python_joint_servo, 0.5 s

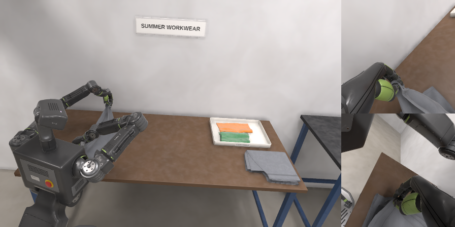R joints 118 20 -115 127 96 -20 9, 277 75 118, 0 11 -99, -8 99 11, 0, tips 16 43 123, 22 57 125, 4 55 124, -12 52 121, -28 53 110. L joints 93 19 -65 62 58 -79 40, 677 103 245, 5 -10 -99, -100 2 -5, 0, tips 10 -53 117, 21 -56 125, 3 -59 126, -13 -51 122, -27 -53 109. Torso joints 337. Base. Camera -654 -829 1154, 81 28 -52, 35 -93 5
right.servo_j([2.059, 0.354, -2.014, 2.216, 1.682, -0.354, 0.155])
right.gripper.move(0.000)
right.move_thumb(0.016, 0.043, 0.123)
right.move_index(0.022, 0.057, 0.125)
right.move_middle(0.004, 0.055, 0.124)
right.move_ring(-0.012, 0.052, 0.121)
right.move_little(-0.028, 0.053, 0.110)
left.servo_j([1.623, 0.323, -1.140, 1.080, 1.014, -1.386, 0.698])
left.gripper.move(0.000)
left.move_thumb(0.010, -0.053, 0.117)
left.move_index(0.021, -0.056, 0.125)
left.move_middle(0.003, -0.059, 0.126)
left.move_ring(-0.013, -0.051, 0.122)
left.move_little(-0.027, -0.053, 0.109)
torso.move(0.337)
base.move(0.000, 0.000, 0.000)

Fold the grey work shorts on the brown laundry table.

right.move_thumb(0.017, 0.056, 0.117)
right.move_index(0.020, 0.047, 0.122)
right.move_middle(0.005, 0.052, 0.123)
right.move_little(-0.028, 0.054, 0.110)
left.servo_j([1.623, 0.323, -1.140, 1.079, 1.014, -1.386, 0.697])
left.move_thumb(0.019, -0.073, 0.105)
left.move_index(0.020, -0.036, 0.115)
left.move_middle(0.005, -0.045, 0.119)
